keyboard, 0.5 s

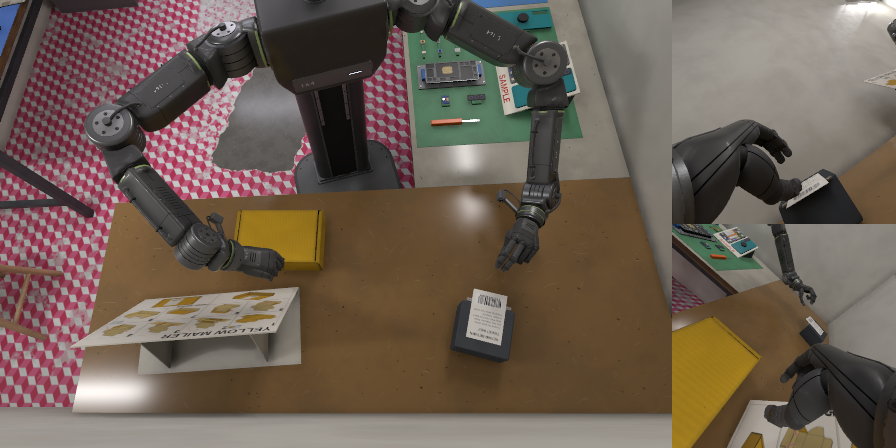R -250 923 280, 0 100 2, 100 0 -4, 21, tips 13 16 104, 12 62 106, 6 37 63, -8 34 56, -18 33 50. L 273 965 281, -51 50 -70, 14 85 51, 28, tips 13 -20 104, 20 -60 105, 5 -60 105, -8 -34 55, -18 -33 50. Base. Camera 1089, -10 92 38, 99 11 0

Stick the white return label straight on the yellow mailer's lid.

L> a12 f32 s44 thumb 0 3 0 index 0 1 0 ring 0 0 2 little 1 0 0
